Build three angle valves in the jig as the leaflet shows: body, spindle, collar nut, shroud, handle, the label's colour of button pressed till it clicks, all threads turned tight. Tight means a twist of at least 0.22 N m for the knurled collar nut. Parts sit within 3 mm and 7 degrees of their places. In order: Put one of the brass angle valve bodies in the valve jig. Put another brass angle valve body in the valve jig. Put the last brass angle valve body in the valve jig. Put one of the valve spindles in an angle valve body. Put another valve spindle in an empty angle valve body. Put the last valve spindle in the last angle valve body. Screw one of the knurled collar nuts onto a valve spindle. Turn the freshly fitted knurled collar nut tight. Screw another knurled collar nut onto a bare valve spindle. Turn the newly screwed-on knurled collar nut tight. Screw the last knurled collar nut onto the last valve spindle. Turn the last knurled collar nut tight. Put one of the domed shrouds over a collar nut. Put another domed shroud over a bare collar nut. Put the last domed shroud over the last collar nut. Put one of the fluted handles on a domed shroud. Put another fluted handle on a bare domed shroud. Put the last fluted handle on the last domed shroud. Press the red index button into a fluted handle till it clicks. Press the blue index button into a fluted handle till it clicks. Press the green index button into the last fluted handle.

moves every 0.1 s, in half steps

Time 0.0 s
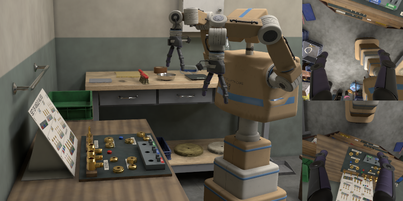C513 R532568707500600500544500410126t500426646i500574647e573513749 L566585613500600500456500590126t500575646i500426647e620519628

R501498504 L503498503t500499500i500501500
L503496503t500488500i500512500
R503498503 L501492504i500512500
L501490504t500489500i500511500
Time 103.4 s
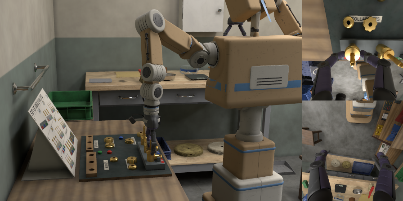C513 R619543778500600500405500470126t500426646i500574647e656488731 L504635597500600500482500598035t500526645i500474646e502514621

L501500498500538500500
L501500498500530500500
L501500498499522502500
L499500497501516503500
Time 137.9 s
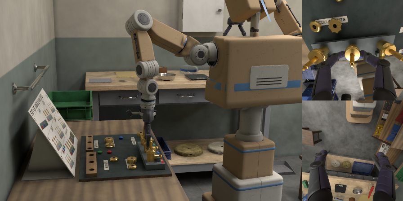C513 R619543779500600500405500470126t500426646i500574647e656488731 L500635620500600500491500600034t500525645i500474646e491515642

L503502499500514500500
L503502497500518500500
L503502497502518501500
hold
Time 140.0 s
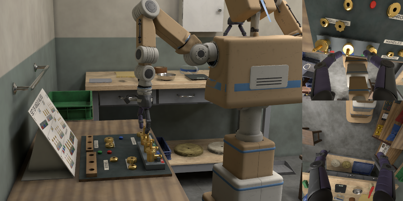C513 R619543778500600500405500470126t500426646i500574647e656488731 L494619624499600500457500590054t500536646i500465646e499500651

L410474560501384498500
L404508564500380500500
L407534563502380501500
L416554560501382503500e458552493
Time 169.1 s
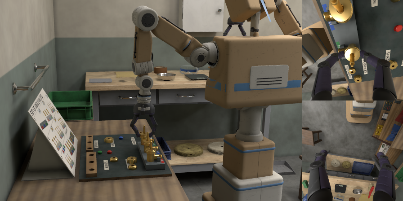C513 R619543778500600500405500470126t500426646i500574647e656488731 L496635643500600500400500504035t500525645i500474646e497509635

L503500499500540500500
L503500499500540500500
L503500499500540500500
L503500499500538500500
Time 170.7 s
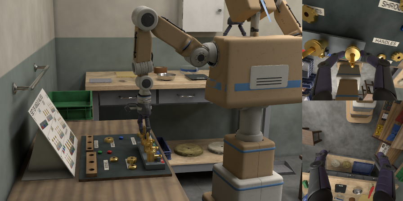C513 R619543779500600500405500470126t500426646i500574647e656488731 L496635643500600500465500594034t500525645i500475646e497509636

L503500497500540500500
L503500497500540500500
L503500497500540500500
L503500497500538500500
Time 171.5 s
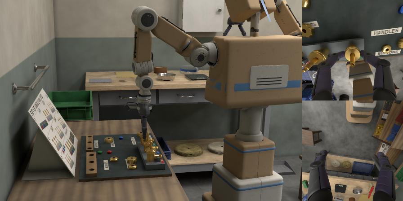C513 R619543778500600500405500470126t500426646i500574647e656488731 L496635643500600500492500600035t500526645i500475646e497509636

hold
L503500499500506500500
L503502499500514500500
L503502499500518500500
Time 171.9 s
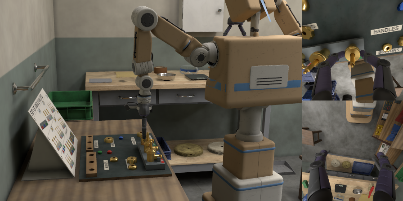C513 R619543779500600500405500470126t500426646i500574647e656488731 L496635643500600500498500600034t500525645i500475646e496509636

L503502499500516500500
L503502499500512500500
hold
hold
L503498497t500479493i500531488
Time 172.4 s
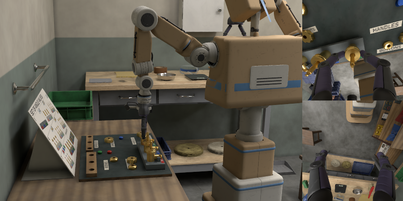C513 R619543779500600500405500470126t500426646i500574647e656488731 L496635643500600500504500600034t500525645i500475646e496509636

L503496497t500493498i500511497
Lt500501500i500499500
Lt500503500i500497500
Lt500504500i500495500
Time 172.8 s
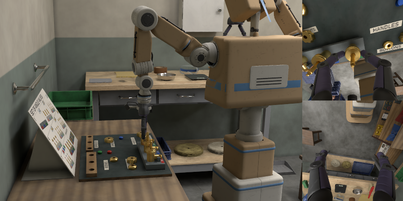C513 R619543778500600500405500470126t500426646i500574647e656488731 L496635643500600500504500600040t500529646i500472646e497509636

Lt500508500i500492500
hold
Lt500504500
L502492501t500500501i500500501
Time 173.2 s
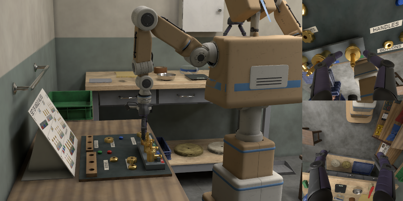C513 R619543778500600500405500470126t500426646i500574647e656488731 L496635643500600500505500600054t500536646i500465646e497509636

L503468499499496502500t500492499i500511498
L502442494499490502500t500496500i500504500
L497424482500482500500t500491499i500512498
L489420463501476498500t500501501i500498501
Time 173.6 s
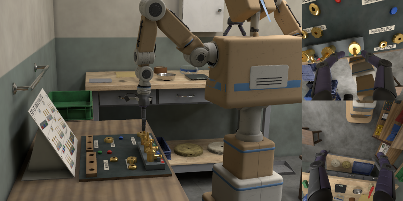C513 R619543779500600500405500470126t500426646i500574647e656488731 L495623641499600500495500600037t500528645i500474645e504499637

L480444437503472499500
L472476416502470501500
L471508407500470500500t500501500
L476528404498468499500
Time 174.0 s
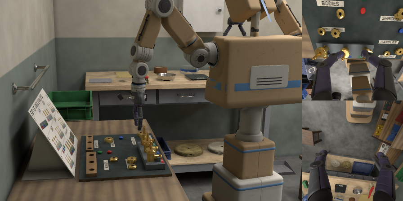C513 R619543778500600500405500470126t500426646i500574647e656488731 L489620624500600501474499596044t500531646i500470646e511496632

L481540406500468500500
L488548406500468500500
L493556410497470501500
L497558415497470501500
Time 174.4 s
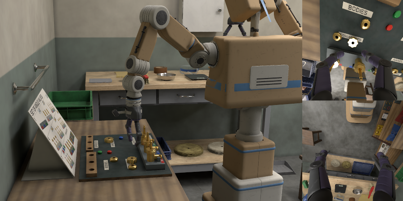C513 R619543778500600500405500470126t500426646i500574647e656488731 L486631604500600501452499588044t500531646i500470646e507508621

L501556425497472501500
L502552434497474501500
L503538451497482501500
L502524467499488502500
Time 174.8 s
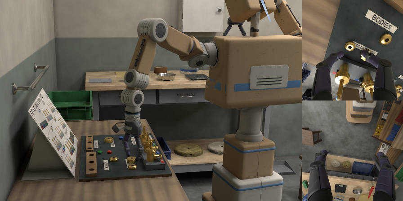C513 R619543778500600500405500470126t500426646i500574647e656488731 L485641592500600500439500579044t500531646i500470646e505520613

L502510482
L503504490498496499500
hold
hold
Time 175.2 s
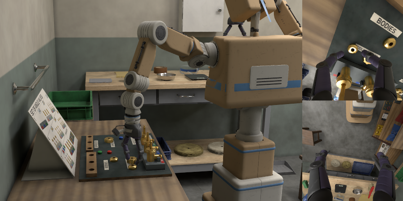C513 R619543778500600500405500470126t500426646i500574647e656488731 L486643590500600500436500577044t500531646i500470646e505522612

hold
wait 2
L503508499501500503500
L503518499
L501524498
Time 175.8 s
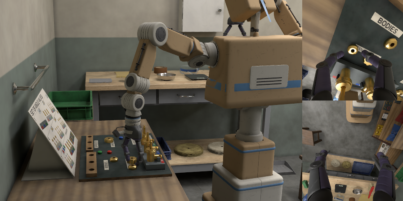C513 R619543778500600500405500470126t500426646i500574647e656488731 L486645590499600500436499577044t500531646i500470646e505524611

L500524500t500494500i500506500
L502520501t500497499i500504499e499522491
L504510499t500488497i500517496e506514489
L504502499t500495500i500504500e504508493
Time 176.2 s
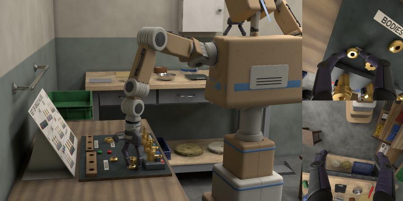C513 R619543778500600500405500470126t500426646i500574647e656488731 L485649590499600500436499577032t500525645i500477645e505528610

Li500502501
Lt500495499i500509498
Lt500484494i500525490
Lt500474488i500537481
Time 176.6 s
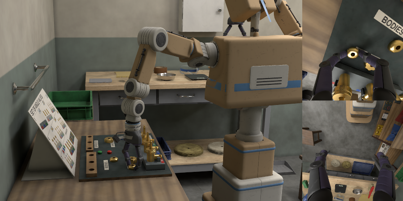C513 R619543778500600500405500470126t500426646i500574647e656488731 L486649590499600500436499577027t500523645i500479645e505528609

hold
Lt500473488i500537481
hold
L503494499
L504472499
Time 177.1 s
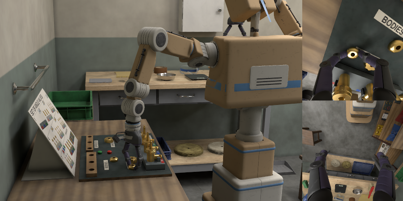C513 R619543778500600500405500470126t500426646i500574647e656488731 L486649590499600500436499577025t500521645i500480645e505528609

L508446500t500475489i500536481
L518422503
L527404508501500498500
L536400511
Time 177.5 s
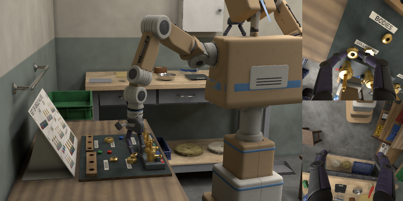C513 R619543778500600500405500470126t500426646i500574647e656488731 L489635591500600500436500577025t500521645i500480645e509514613

L542408513
L552424516e533434535
L555448517e515452540
L546474514e499476529
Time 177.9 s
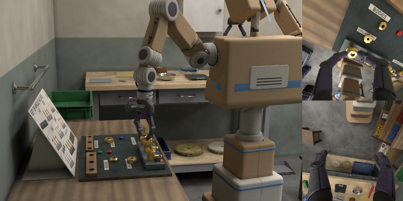C513 R619543779500600500405500470126t500426646i500574647e656488731 L498619595500600500437500577025t500521645i500480645e515500621

L532494510e491494514
L521504507e488504505
L512504502e488506505
L506500500
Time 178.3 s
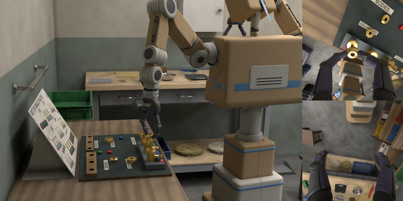C513 R619543778500600500405500470126t500426646i500574647e656488731 L503619597500600500436500577025t500521645i500480645e513499623

hold
hold
hold
hold
L503500497
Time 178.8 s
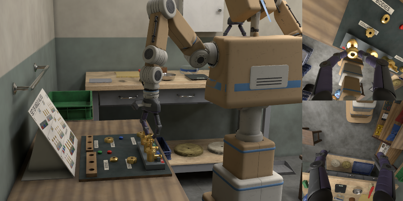C513 R619543778500600500405500470126t500426646i500574647e656488731 L503619597500600500436500577025t500521645i500480645e513499624

L503504497
L503508499
L503508499
L503508499
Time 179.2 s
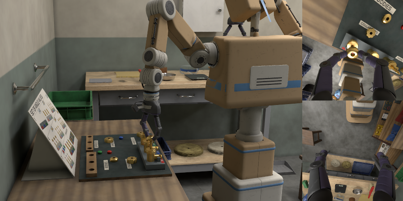C513 R619543778500600500405500470126t500426646i500574647e656488731 L503621596500600500436500577025t500521645i500480645e513501622

L503508499
L503508499499500502500
L503508499
L503508499
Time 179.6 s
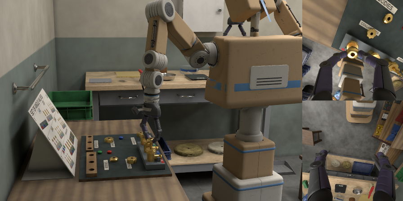C513 R619543778500600500405500470126t500426646i500574647e656488731 L503624596500600500436499577025t500521645i500480645e512502621

L503508499
L503508499
L503508499
L503508499
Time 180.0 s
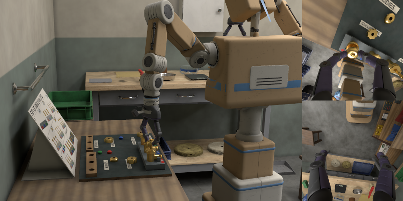C513 R619543778500600500405500470126t500426646i500574647e656488731 L503626596500600500436500577025t500521645i500480645e511504620

L503508499
L503508499
L503508499
L503508499
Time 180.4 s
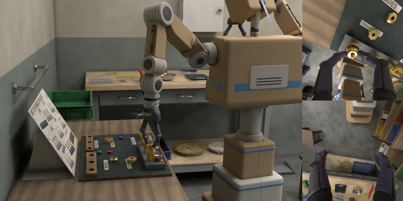C513 R619543778500600500405500470126t500426646i500574647e656488731 L503629596500600500436500577025t500521645i500480645e510506619

L503508499
L503508499
L503508499
L502506501
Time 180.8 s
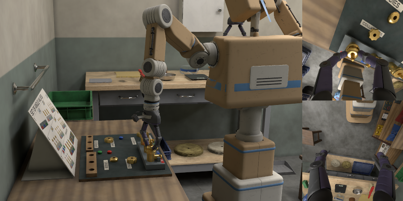C513 R619543778500600500405500470126t500426646i500574647e656488731 L503631596500600500436500577025t500521645i500480645e510508618

hold
L503496499
hold
L503498499
